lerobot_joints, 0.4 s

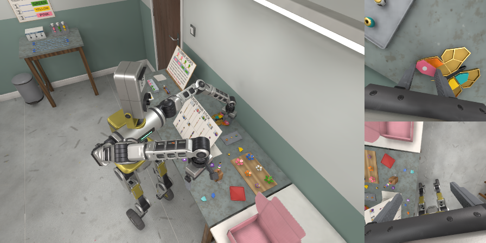R joints 135 0 -123 49 -37 100 -140, 489 -32 466, 0 0 -100, 0 -100 0, 110. L joints 102 96 -139 59 -70 58 -128, 207 702 30, 1 0 -100, -100 -8 -1, 44. Torso joints 469. Base. Camera 751 -415 1296, -46 50 -73, 73 68 0
{"right_j1.pos": 135.5, "right_j2.pos": -0.3, "right_j3.pos": -123.0, "right_j4.pos": 48.7, "right_j5.pos": -36.6, "right_j6.pos": 100.4, "right_j7.pos": -139.8, "right_grip.pos": 100, "left_j1.pos": 102.5, "left_j2.pos": 96.3, "left_j3.pos": -139.0, "left_j4.pos": 58.8, "left_j5.pos": -69.9, "left_j6.pos": 58.2, "left_j7.pos": -128.1, "left_grip.pos": 40, "t1.pos": 469.0, "forward.pos": 0.0, "left.pos": 0.0, "turn_left.pos": 0.0}

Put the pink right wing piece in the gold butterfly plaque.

{"right_j1.pos": 135.4, "right_j2.pos": -0.3, "right_j3.pos": -123.0, "right_j4.pos": 48.7, "right_j5.pos": -36.6, "right_j6.pos": 100.4, "right_j7.pos": -139.8, "right_grip.pos": 100, "left_j1.pos": 102.3, "left_j2.pos": 95.2, "left_j3.pos": -140.8, "left_j4.pos": 57.1, "left_j5.pos": -67.2, "left_j6.pos": 57.5, "left_j7.pos": -129.8, "left_grip.pos": 36, "t1.pos": 469.0, "forward.pos": -0.2, "left.pos": 0.0, "turn_left.pos": 0.0}
